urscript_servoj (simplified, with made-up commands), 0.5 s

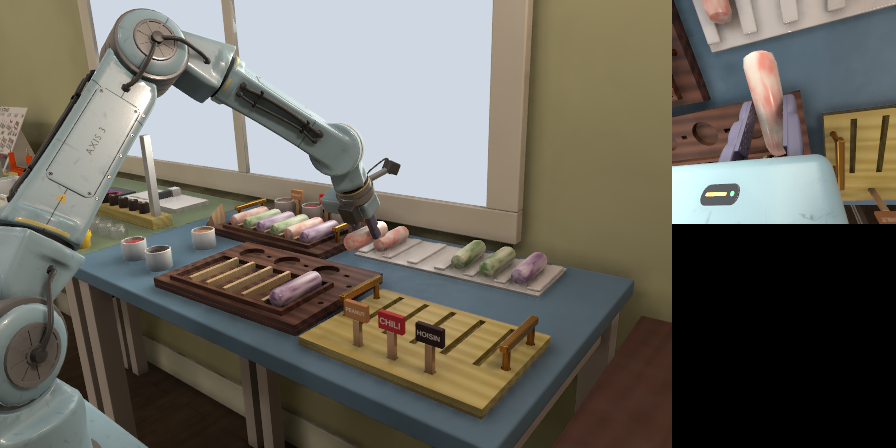R joints -21 40 -37 95 44 36 124, 690 -29 100, 48 1 -88, 3 -100 1, 32. Torso joints 486. Base. Camera -89 -628 415, 72 63 -29, 65 -76 -5
servoj([-0.3623, 0.7023, -0.6431, 1.6526, 0.7671, 0.6311, 2.1654])
rq_move(143)
set_torso([0.486])
set_base([0.000, 0.000, 0.0000])

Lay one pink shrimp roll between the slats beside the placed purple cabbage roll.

servoj([-0.5166, 0.4495, -0.6086, 2.0807, 0.9167, 0.3543, 2.1230])
rq_move(145)
